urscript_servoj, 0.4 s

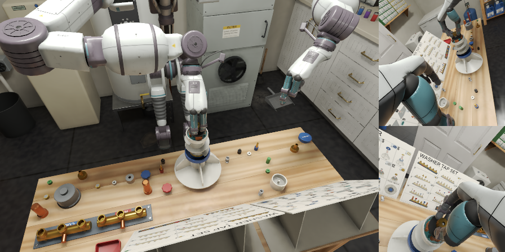R joints 91 31 -97 124 44 -95 109, 556 6 289, 0 2 -100, 97 -25 -1, 19, tips 22 38 153, 34 74 154, 9 80 154. L joints 57 81 -54 116 101 -56 -31, 527 361 330, -1 0 -100, -53 85 0, 56, tips 21 -6 153, 21 -110 155, 9 -54 92. Torso joints 566. Camera 1079 -138 835, -68 15 -72, 23 97 -2
servoj([1.5828, 0.5461, -1.6969, 2.1617, 0.7709, -1.6657, 1.8937]) # right
rq_move(215) # right
set_thumb([0.022, 0.038, 0.153]) # right
set_index([0.034, 0.074, 0.154]) # right
set_middle([0.009, 0.080, 0.154]) # right
servoj([0.9897, 1.4205, -0.9396, 2.0293, 1.7652, -0.9774, -0.5389]) # left
rq_move(135) # left
set_thumb([0.021, -0.006, 0.153]) # left
set_index([0.021, -0.110, 0.155]) # left
set_middle([0.009, -0.054, 0.092]) # left
set_torso([0.566])

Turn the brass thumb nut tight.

servoj([1.5859, 0.5159, -1.7016, 2.1449, 0.7913, -1.7259, 1.9523]) # right
rq_move(246) # right
set_thumb([0.023, 0.049, 0.149]) # right
set_index([0.033, 0.071, 0.153]) # right
set_middle([0.009, 0.071, 0.151]) # right
servoj([0.9883, 1.4205, -0.9402, 2.0274, 1.7673, -0.9757, -0.5417]) # left
set_thumb([0.021, -0.005, 0.153]) # left
set_middle([0.009, -0.054, 0.093]) # left
